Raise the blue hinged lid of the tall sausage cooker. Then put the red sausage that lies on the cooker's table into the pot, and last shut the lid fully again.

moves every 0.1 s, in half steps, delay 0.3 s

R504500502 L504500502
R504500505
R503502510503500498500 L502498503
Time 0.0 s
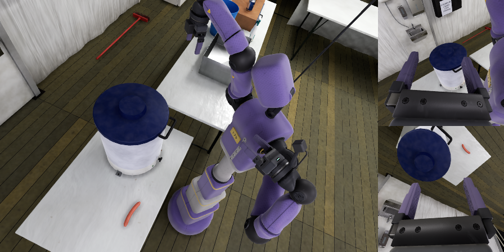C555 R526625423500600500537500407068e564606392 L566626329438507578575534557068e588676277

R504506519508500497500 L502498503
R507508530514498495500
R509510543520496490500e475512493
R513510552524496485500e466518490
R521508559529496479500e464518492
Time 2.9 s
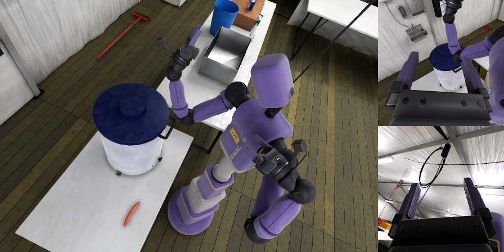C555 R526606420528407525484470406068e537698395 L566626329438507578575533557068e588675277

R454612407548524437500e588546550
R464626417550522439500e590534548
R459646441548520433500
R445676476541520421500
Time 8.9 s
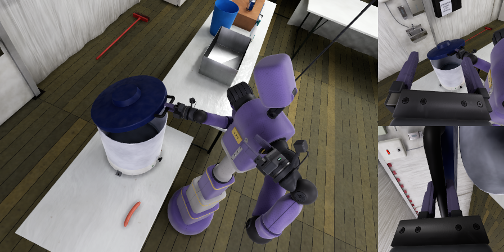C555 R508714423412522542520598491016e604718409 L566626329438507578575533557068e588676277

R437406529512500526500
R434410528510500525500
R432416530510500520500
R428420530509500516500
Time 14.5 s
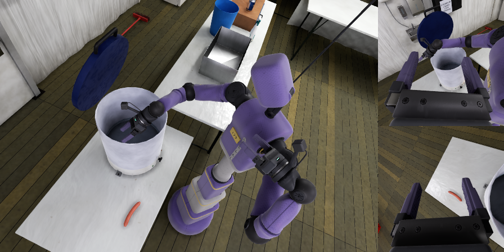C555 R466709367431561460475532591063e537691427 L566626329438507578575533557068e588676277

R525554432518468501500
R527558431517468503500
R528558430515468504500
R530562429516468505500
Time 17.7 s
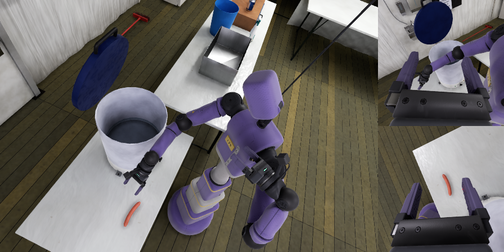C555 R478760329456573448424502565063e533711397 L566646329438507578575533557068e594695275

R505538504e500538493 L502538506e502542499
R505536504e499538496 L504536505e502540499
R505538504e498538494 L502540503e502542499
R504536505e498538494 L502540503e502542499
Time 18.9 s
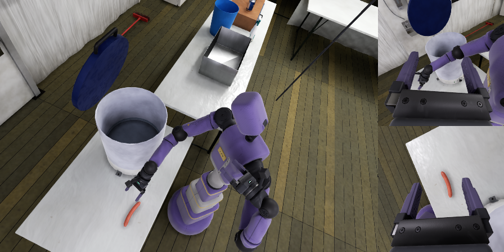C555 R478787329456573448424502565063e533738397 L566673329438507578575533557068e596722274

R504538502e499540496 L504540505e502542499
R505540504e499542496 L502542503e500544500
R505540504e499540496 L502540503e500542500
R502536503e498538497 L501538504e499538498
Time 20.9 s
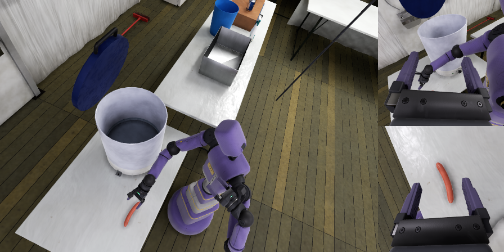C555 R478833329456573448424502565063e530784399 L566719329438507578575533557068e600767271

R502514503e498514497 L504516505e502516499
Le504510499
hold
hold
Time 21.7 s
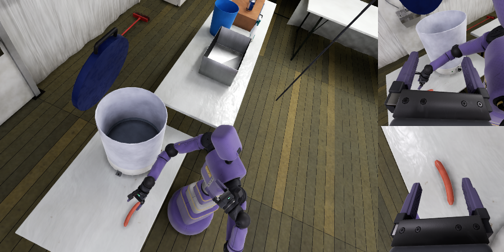C555 R478840329456573448424501565063e529793400 L566726329438507578575533557068e602773270

R502548503e496542495 L502550503e509550499
R502550503e498542494 L502552503e504554499
R502544503e496538495 L502544503e502546499
R502538503e495538496 L501540504e502540499
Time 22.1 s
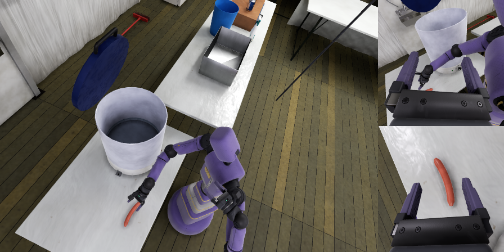C555 R478846329456573448424502565063e528797400 L566732329438507578575533557068e603778269

R502536503e493538498 L501538504e502538496
R504538502e493538498 L502538503e500538497
R504538502e493538498 L502538503e500538497
R502536503e493538498 L502538503e502538496
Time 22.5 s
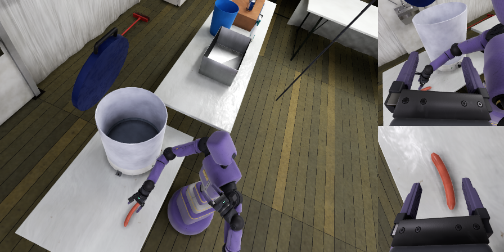C555 R478857329456573448424502565063e527806400 L566742329438507578575533557068e605788269

R502534503e492536499 L502536503e502536496
R502526503e490532503 L504528502e504528495
R501512502e491520501 L505514504e506514495
Re496504498 Le504504499
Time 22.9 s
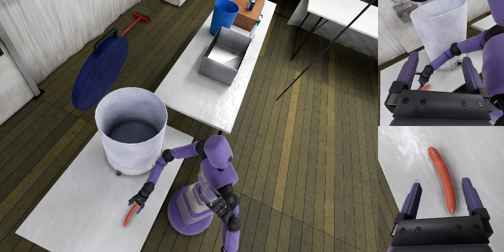C555 R478865329456573448424502565063e526815401 L566751329438507578575533557068e605796268

hold
hold
hold
R503502500
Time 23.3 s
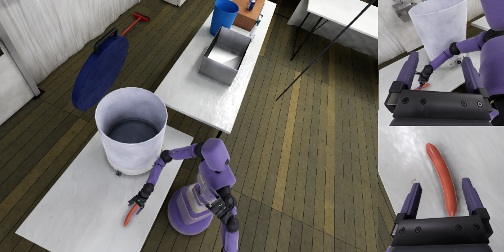C555 R478869329456573448424501565063e524819402 L566755329438507578575533557068e607799267

R497510492498498501500
R491522484
R490538483500498500500
R493548488500498500500
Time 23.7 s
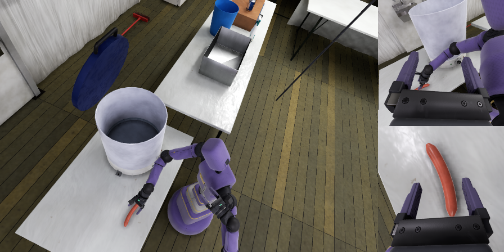C555 R478869329456573448424502565063e524819402 L566755329438507578575533557068e607800267

R496546495
R501540502
R505528504
R505518504
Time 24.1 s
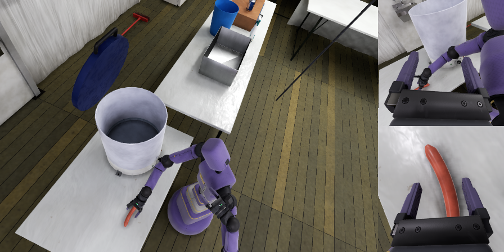C555 R476877325457573447423502564063e526821393 L566755329438507578575533557068e607800267

R505510504
hold
hold
R505496504500500500495
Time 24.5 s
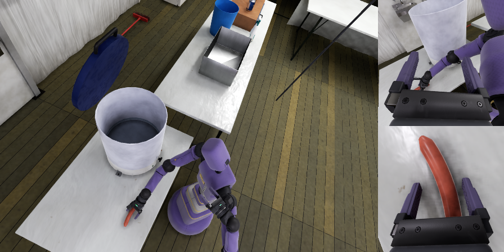C555 R475884325457573447423502564063e529823388 L566755329438507578575533557068e607800267

hold
R504496505500500500495
R505496504500500500495
R505496504498500501495
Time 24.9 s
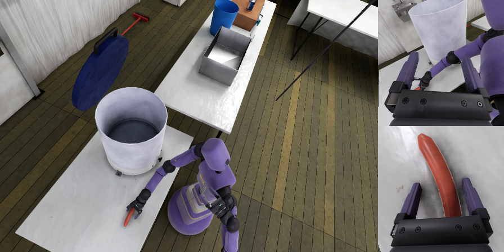C555 R475885325457573447423502564063e529824387 L566755329438507578575533557068e607800267

hold
R505496504500500500495
hold
R504498502500500500495
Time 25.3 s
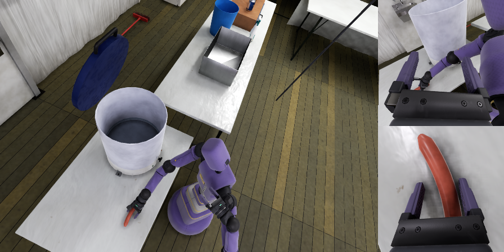C555 R475885325457573447423501564053e529824387 L566755329438507578575533557068e607800267

hold
R505496504500500500495
hold
R505496504500500500495
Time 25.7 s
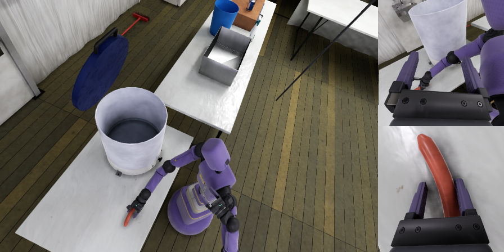C555 R475885325457573447423501564043e529824387 L566755329438507578575533557068e607800267

hold
R505496504498500501495
hold
R505494504
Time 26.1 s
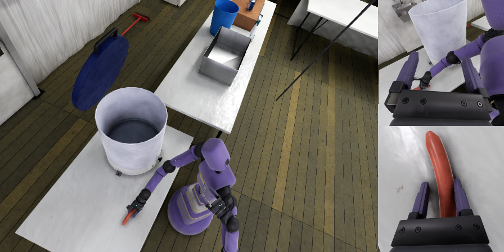C555 R475885325457573447423501564035e529824387 L566755329438507578575533557068e607800267

R505484504
R507468502500500500495
R510450500
R513438498499500498504
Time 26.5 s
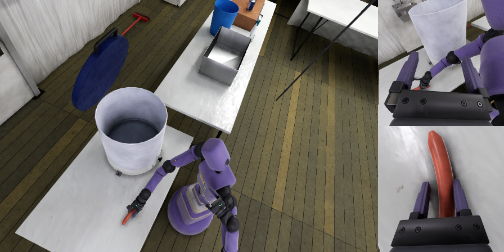C555 R475885325457573447423501564034e529824387 L566755329438507578575533557068e607800267

R512442496
R512456496
R509474499
hold
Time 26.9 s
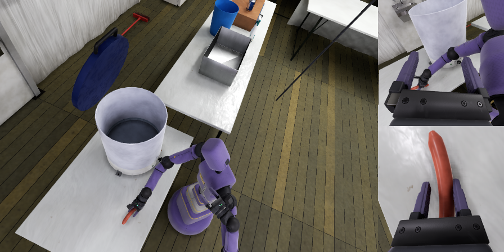C555 R476875324457573447423502564033e525821394 L566755329438507578575533557068e607800267

hold
hold
hold
hold
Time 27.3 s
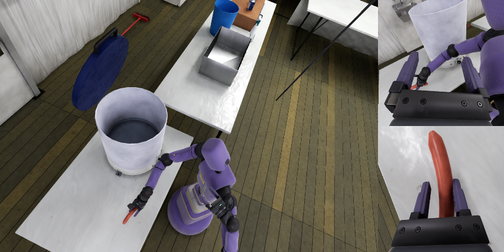C555 R478870323458573447423502564033e524819396 L566755329438507578575533557068e607800267

R504494502 L502496503
R504486502e501488494 L502488503e501490502
R502476503e502476493 L502480503e501482502
R502470503e504470492 L504472505e501476502
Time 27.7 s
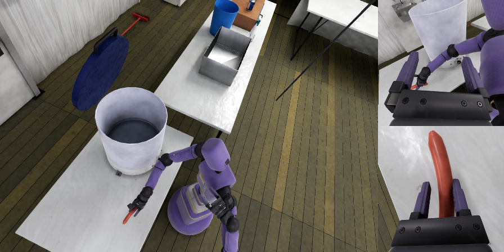C555 R478870323458573446423502564033e524819396 L566755329438507578575533557068e607800267

R502466503e506464491 L504466505e502470503
R502458503e506458491 L502460503e502464503
R504452502e504454492 L501454502e504456502
R504446502e502452496 L502448503e506448501
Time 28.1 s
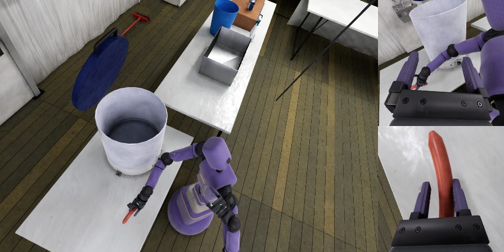C555 R478865323458573446423502564033e524814396 L566751329438507578575533557068e608795267

R502452503e504456495 L502452503e504454502
R504460505e505460494 L501460504e501464502
R502460503500500503500e507460492 L501462504e501466502
R502458503e506458491 L502460503e501464502
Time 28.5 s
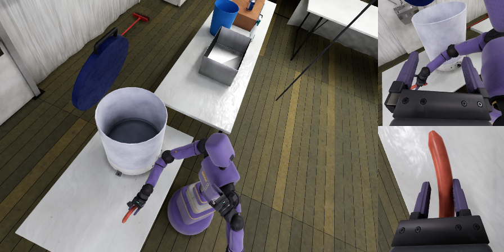C555 R478855323458573446423502564033e525804395 L566741329438507578575533557068e609785268

R504456502500500500500e506458491 L502458503498500501500e500462503
R505456504e504458492 L502458503e501460502
R504458505e504458492 L502460503e501464502
R502456503e506458491 L502458503e500462503
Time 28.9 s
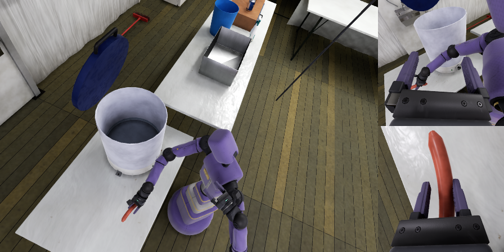C555 R477847323457573446423501564033e526795395 L566732329438507578575533557068e610776268

R504458502e507458490 L501460504e500464503
R505458504e506458491 L501458504e500462503
R504454505e505456494 L502454503e501458502
R502454503e504456492 L502456503e501460502
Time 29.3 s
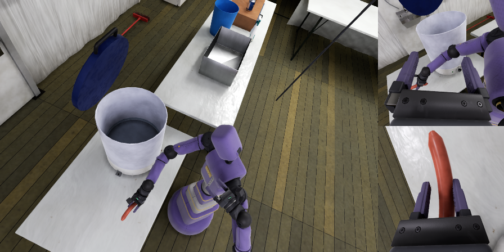C555 R477837323457573446423501564033e527786394 L566723329438507578575534556068e611767268

R504458502e504460492 L502462503e500464503
R504460502e504462492 L502462503e498466501
R504458505e505462494 L502460503e498464501
R504458505e507462492 L501462504e500464503
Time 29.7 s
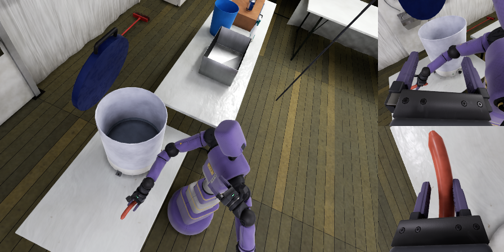C555 R477828323457573447423501564033e528776393 L566713329438507578575534556068e611758269

R504458505e506460491 L501460504e500462503
R505456504e504458492 L502456503e498460501
R505458504e504458492 L502458503e498462501
R505458504e504460492 L502460503e500462500
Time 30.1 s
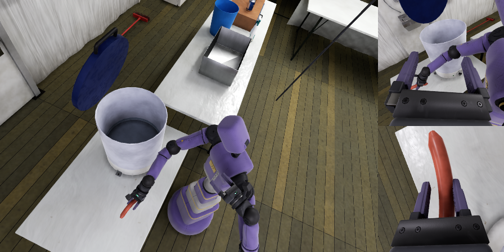C555 R477820323457573446423502564033e529768393 L566705329438507578575534556068e612749269

R504456505e504460492 L502458503e500462500
R504456505e504460492 L502458503e498462501
R505458504e506460491 L501460504e498464501
R505454504e504458492 L501458504e500460500
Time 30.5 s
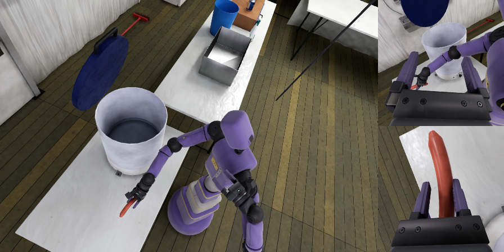C555 R477811323457573447423501564033e529759392 L566696329438507578575534556068e612740269

R505454504e504458492 L502456503e500460500
R504456505e504460492 L502458503e498460501
R504456505e504460492 L502458503e498460501
R505456504e504460492 L502458503e498460501
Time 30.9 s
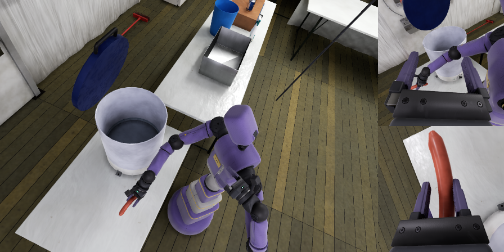C555 R477802323457573447423502564033e530750392 L566687329438507578575534556068e612731269

R505460504e505460489 L502460503e498464501
R504466505e508464487 L501468504e500470503
R504472505e508470487 L501476504e500478503
R505480504e505482489 L504482505
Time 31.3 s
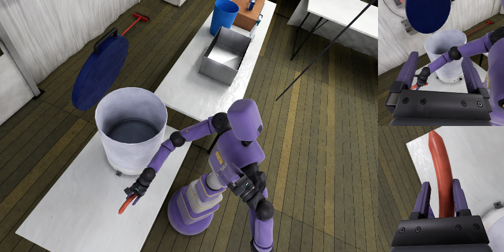C555 R477793323457573447423502564033e531741392 L566678329438507578575534556068e613722269

R505488504e502492493 L504490505
hold
hold
R494480522500502503500
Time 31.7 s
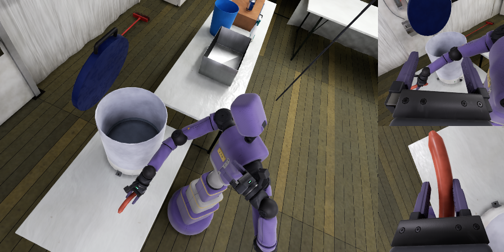C555 R477787323457573446423502564033e532735390 L566672329438507578575534556068e613716270

R484462539501504504500
R474444559502506506500
R466434572503508508500
R465430580503508508500
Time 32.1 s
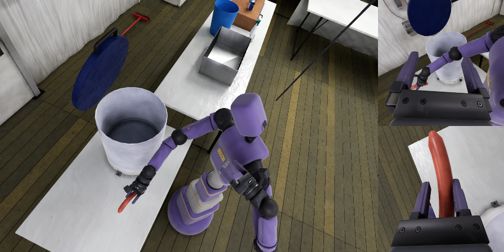C555 R477786324456573447423501564033e531735392 L566672329438507578575534556068e613716270

R464430583503510508500
R465434585505510506500
R468436588505512506500
R470440591506514505500
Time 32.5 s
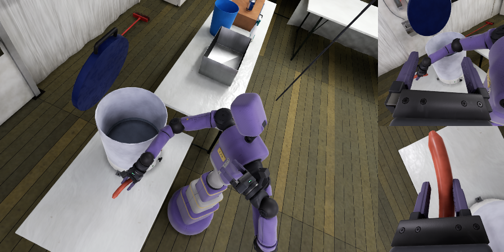C555 R469773338450571451427495568033e527729406 L566672329438507578575534556068e613716270

R474446596507514502500
R477452601507514500500
R481458603506516498500
R486466607506520495500
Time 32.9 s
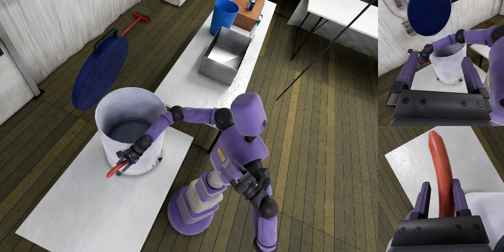C555 R462759357443571459434489574033e527722419 L566672329438507578575534556068e613716270

R493476609507522492500
R501490610506522488500
R510506612507524485500
R519526607506526481500
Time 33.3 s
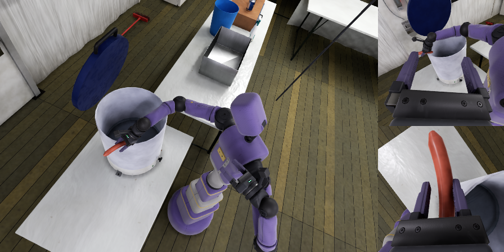C555 R457751380439573469443487581033e530717430 L566672329438507578575534556068e613716270

R527542599503528478500
R535558586504528475500
R541570574504528475500
R545580561503528473500
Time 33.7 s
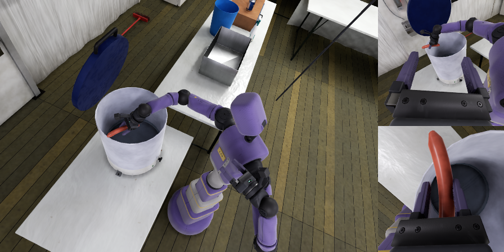C555 R459752404444581483457489589033e535715439 L566672330438507578575534556068e613716270

R549586551501526474500
R551590539501524474500
R550594531498522474500
R549596523500522476500
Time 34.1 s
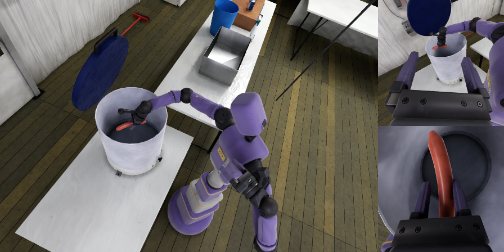C555 R466768421458591495475494597033e539717443 L566672330438507578575534556068e613716270

R549594516500520476500
R549594509498518477500
R546592506497518480500
R540572503498514484500
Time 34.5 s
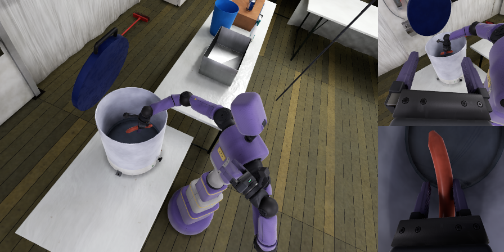C555 R477789428476597501492497600033e539723442 L566672330438507578575534556068e613716270

R529550499499510488500
R519534499499506491500
R514522499499504496527
R509508499
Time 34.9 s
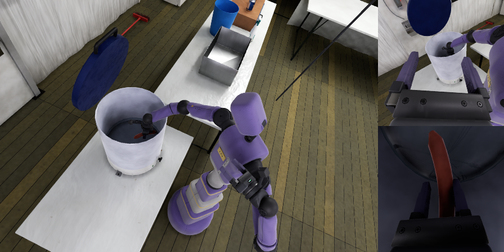C555 R486809430492600501504500600033e538733435 L566672330438507578575534556068e613716270

R506500498
R504498499500500500500
hold
hold
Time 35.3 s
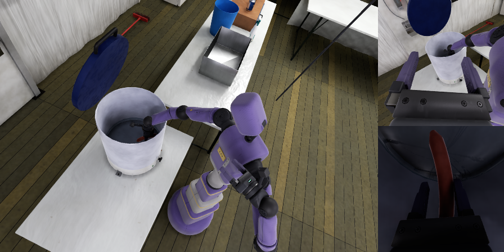C555 R488815430496600500508500600045e538737430 L566672330438507578575534556068e613716270

hold
hold
hold
R504496499
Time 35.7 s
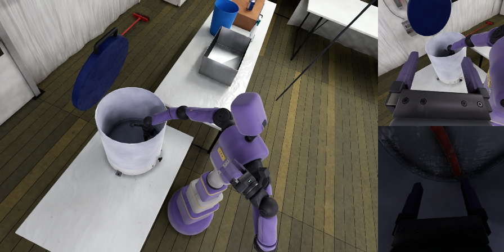C555 R488815430496600500508500600060e537737429 L566672330438507578575534556068e613716270

R505496496
hold
R503496498
hold
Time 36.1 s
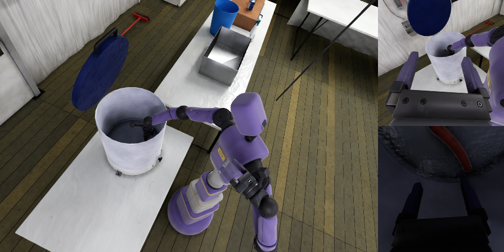C555 R488815430496600500508500600060e538737430 L566672330438507578575534556068e613716270

hold
hold
hold
R504494499 L504496499
